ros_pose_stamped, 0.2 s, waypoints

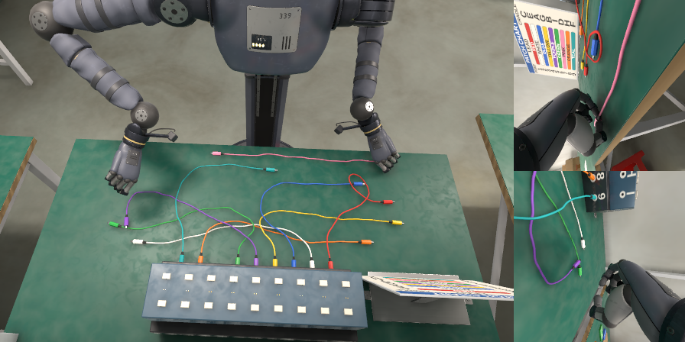R 370 -432 910, 16 -68 -71, 97 24 0, 9, tips 18 30 106, 18 64 108, 7 44 74, -10 40 66, -21 39 60. L 213 423 800, 2 70 -72, -100 2 -1, 0, tips 17 -36 105, 18 -61 106, 7 -43 70, -10 -41 62, -21 -40 56. Base. Camera 791 -37 1760, -49 1 -87, -2 100 2
right_pose: {position: {x: 0.3698, y: -0.4324, z: 0.9099}, orientation: {x: 0.572, y: 0.728, z: -0.235, w: 0.296}}
right_gripper: {position: 0.0095}
right_thumb: {thumb_x: 0.0178, thumb_y: 0.0297, thumb_z: 0.1060}
right_index: {index_x: 0.0179, index_y: 0.0645, index_z: 0.1082}
right_middle: {middle_x: 0.0065, middle_y: 0.0439, middle_z: 0.0738}
right_ring: {ring_x: -0.0100, ring_y: 0.0401, ring_z: 0.0657}
right_little: {little_x: -0.0215, little_y: 0.0389, little_z: 0.0597}
left_pose: {position: {x: 0.2126, y: 0.4231, z: 0.8004}, orientation: {x: -0.651, y: 0.660, z: 0.260, w: 0.272}}
left_gripper: {position: 0.0005}
left_thumb: {thumb_x: 0.0166, thumb_y: -0.0364, thumb_z: 0.1051}
left_index: {index_x: 0.0182, index_y: -0.0605, index_z: 0.1063}
left_middle: {middle_x: 0.0066, middle_y: -0.0431, middle_z: 0.0701}
left_ring: {ring_x: -0.0102, ring_y: -0.0407, ring_z: 0.0623}
left_little: {little_x: -0.0211, little_y: -0.0401, little_z: 0.0565}
base: {forward: 0.0000, left: 0.0000, turn_left: 0.000}

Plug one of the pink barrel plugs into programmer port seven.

right_pose: {position: {x: 0.3702, y: -0.4314, z: 0.9106}, orientation: {x: 0.572, y: 0.728, z: -0.235, w: 0.296}}
right_gripper: {position: 0.0098}
right_thumb: {thumb_x: 0.0176, thumb_y: 0.0305, thumb_z: 0.1065}
right_index: {index_x: 0.0185, index_y: 0.0636, index_z: 0.1082}
right_middle: {middle_x: 0.0065, middle_y: 0.0441, middle_z: 0.0734}
right_ring: {ring_x: -0.0100, ring_y: 0.0401, ring_z: 0.0658}
right_little: {little_x: -0.0212, little_y: 0.0390, little_z: 0.0598}
left_pose: {position: {x: 0.2079, y: 0.4226, z: 0.7922}, orientation: {x: -0.649, y: 0.662, z: 0.264, w: 0.266}}
left_gripper: {position: 0.0000}
left_thumb: {thumb_x: 0.0208, thumb_y: -0.0558, thumb_z: 0.0930}
left_index: {index_x: 0.0223, index_y: -0.0404, index_z: 0.0952}
left_middle: {middle_x: 0.0066, middle_y: -0.0432, middle_z: 0.0665}
left_ring: {ring_x: -0.0102, ring_y: -0.0413, ring_z: 0.0592}
left_little: {little_x: -0.0211, little_y: -0.0401, little_z: 0.0548}
base: {forward: -0.0001, left: 0.0000, turn_left: 0.000}
